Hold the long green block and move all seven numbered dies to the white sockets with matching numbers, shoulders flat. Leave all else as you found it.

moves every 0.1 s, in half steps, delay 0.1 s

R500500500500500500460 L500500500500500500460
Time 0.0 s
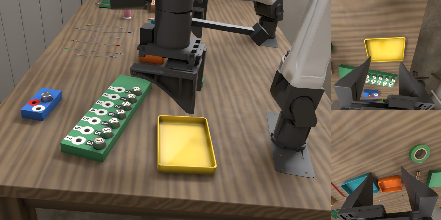C533 R532575463502600501484502401075 L520573373501600500483500401075

R483500486493504503460 L484500499501500506460
R459502465484510506460 L462500496504500512460
R433502443473516511462 L438500495505502521476
R417504427464518514500 L421500492507502529500
R411506421460520516500 L414504492506502533500
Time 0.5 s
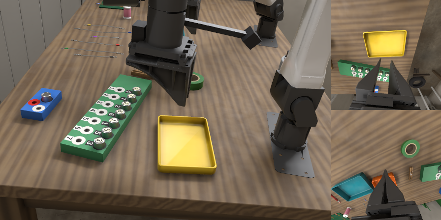C533 R525575457497600491478491403000 L514573373493600502483501402026

R403508418459520518500 L411508493506502533500
R401512418460522516500 L414512495506504533500
R402514420460520516500 L418518496508504532500
R411520428461520515500 L425522497507504529500
R419526434465518513500 L432528497507502526500
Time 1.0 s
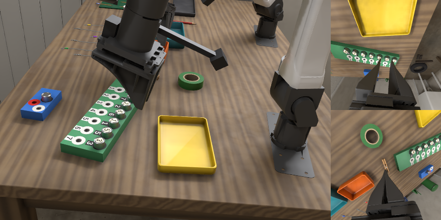C533 R505577440482592464468460414000 L496575372469595508480502402026

R429530440468516512500 L439532497506502523500
R439536447473514511500 L448534499505502521500
R451540458477512509500 L461534498505502518500
R461540469481510507500 L474534499503502517500
R474536478486508503500 L484528499
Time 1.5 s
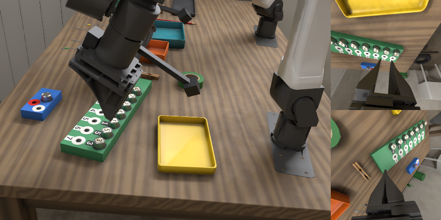C533 R491583428469579448464439429000 L484581371454588512479502402026

R485528487492506502500 L491520499502500508500
R491520496494504501500 L495508497500500507500
L497504498
hold
R500508500
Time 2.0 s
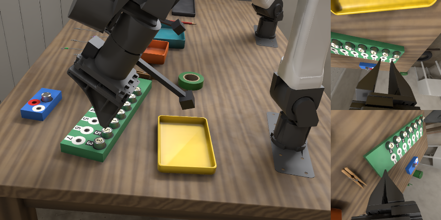C533 R489586426465576445463435434000 L482584371450585513478502402026

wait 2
R499508502499500502500
R500514500499500504500
R501530503
R504542505503500499500 L500502500
R513562516512500493500 L499516509502502501500
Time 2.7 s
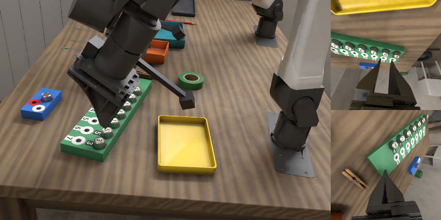C533 R489590426465576445464435434000 L482584371450585513478502402026

R524584533522500486500 L499528516503502499500
R535606545529502479500 L498530513
R550628555535500473500 L498526506503502499500
R561650570544502467500 L501520498
R577674583551500460500 L501516498503500499500
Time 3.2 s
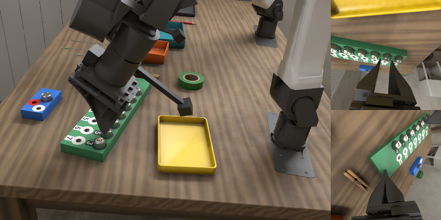C533 R489592426465576446463436433000 L482589373449585514477503403026

R593702609561502452500 L502514497
R612724624570500446500 L501514496
R617728627571500444500 L501510498
hold
hold
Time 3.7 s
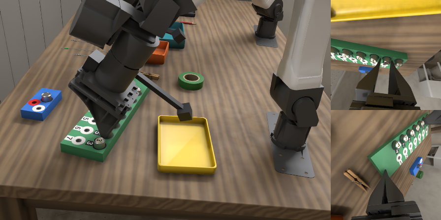C533 R490593427466577446463437432000 L482591372450585515477503403026

L501506498502500501474
hold
R614726628
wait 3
R500500500500500500500 L500500500500500500500
hold
hold
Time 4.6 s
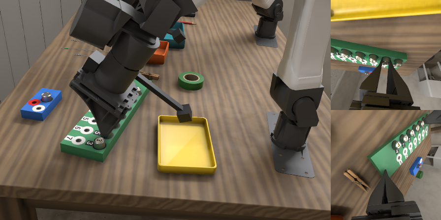C533 R490592426466577446463436433000 L482591372449585515477503403017

hold
hold
R517550526517502490500
R528580538524502482500
R541604550531502475500
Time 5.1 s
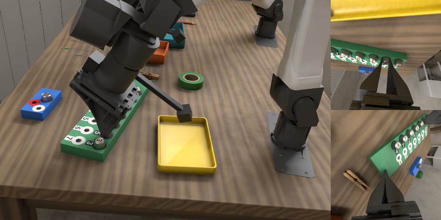C533 R489592426465576445464435434000 L482591372449585515477503403017

R554630563538502468500
R568652577547502462500
R579670590553502456500
R577672593
R578672591553502456500
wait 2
L499480502
L497460505499500502500
L488442514
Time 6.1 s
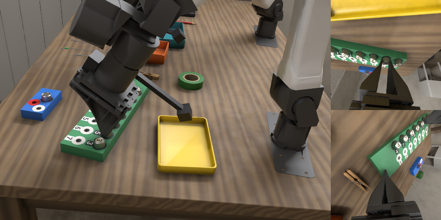C533 R490593427466577446463436433000 L482590372449585515477503403017

L479436527
L464460550
L453490562502500501500
L464524553501500498500
L480540533501500496500
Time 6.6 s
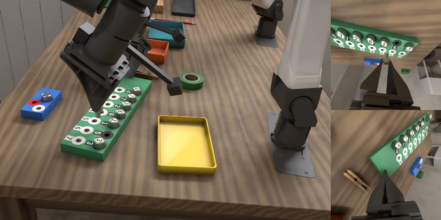C533 R490593427466577446463436433000 L476582381449584515477503403017

L491532513
L494522506
hold
hold
hold
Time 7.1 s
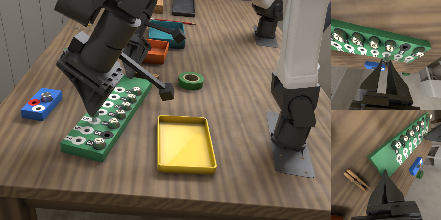C533 R490593427466577446463436433000 L474587383450585515477504403017

L507514504501500498500
L510520509502502497500
L505514511504502498500
L499506512504502501500
L497504512
L497506512
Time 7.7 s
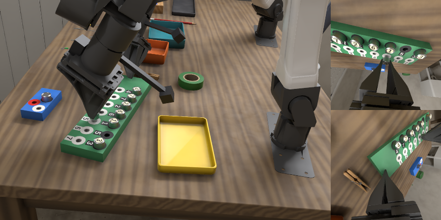C533 R490593427466577446463436433000 L474589383449585515477504403017

L502518508503502499500
L507528504502500497500
L509528504
L509522504501500496500
hold
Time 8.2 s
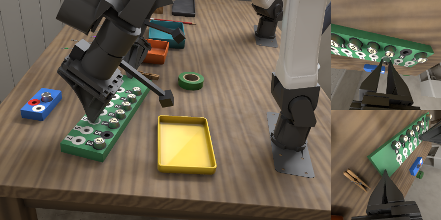C533 R490593427466577446463436433000 L474591383449585515478504403017

hold
hold
L509522504502500494510
L509522504502500494509
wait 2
L510502499501500498500
L511470495502500501500
L524456492501500503500
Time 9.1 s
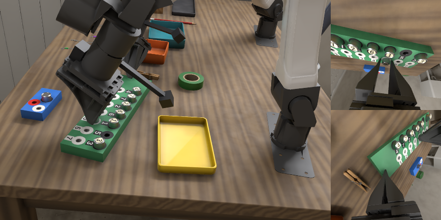C533 R490593427466577446463436433000 L475591383449585515478504403026

L543462486
L547478484499500502500
L541494486
L527500492
L518504495
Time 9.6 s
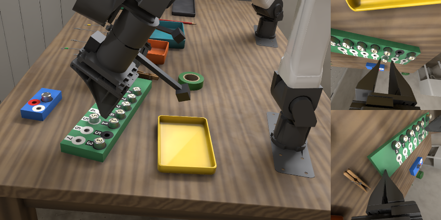C533 R490593427466577446463436433000 L482586381449585515478503403026

L511504498502500501500
hold
hold
hold
L503510499500500500500
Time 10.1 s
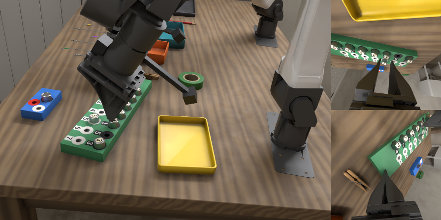C533 R490593427466577446463436433000 L484587380449585515478504403026

L504522498
L504528498
L502526501
L500520500
L499516497
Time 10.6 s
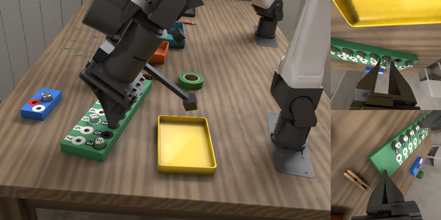C533 R490593427466577446463436433000 L485590380449585515478504403026

hold
hold
L503506499498502499474
hold
L501506498501500498500
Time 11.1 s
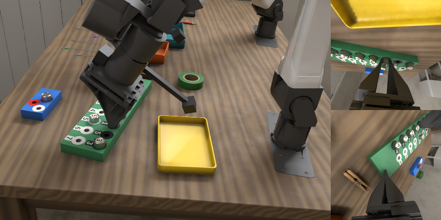C533 R490593427466577446463436433000 L484591380449585515477503403018

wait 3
L500484500500500500500
L496462502501500503500
L495442514
L495436533499500502500
L495452569
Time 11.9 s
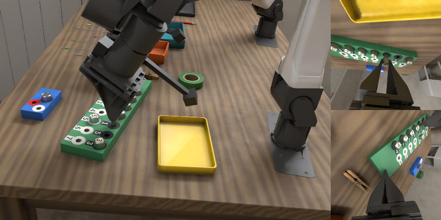C533 R490593427466577446463436433000 L484586381449585515478504403017

L494472602
L497490623503500499500
L498496629
L495508618
L495518600
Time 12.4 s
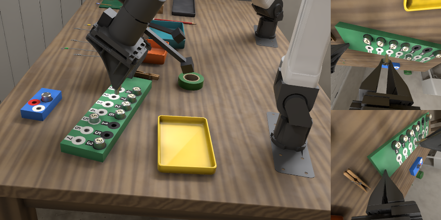C533 R490593427466577446463436433000 L484582403449585516477504403017

L499530567500500500500
L501536537499500497500
L500530517
L499524504
hold
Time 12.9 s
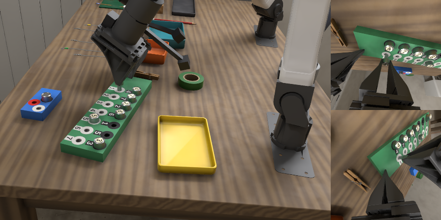C533 R490593427466577446463436433000 L484588414450585515478505403017

L502514501
hold
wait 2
L526522498498502489500
L546530497498502482500
L553536497498502477500
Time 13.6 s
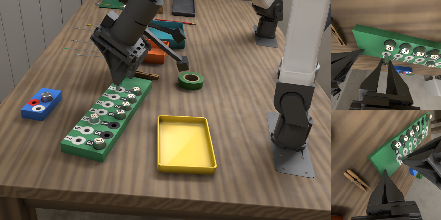C533 R490593427466577446463436433000 L483588415449585516477505403017

L557538498498502474500
L559542499498504474500
L559544499
L543548497497502479500
L526550498497500486500
L518548498498500489500
L516548498497500491500
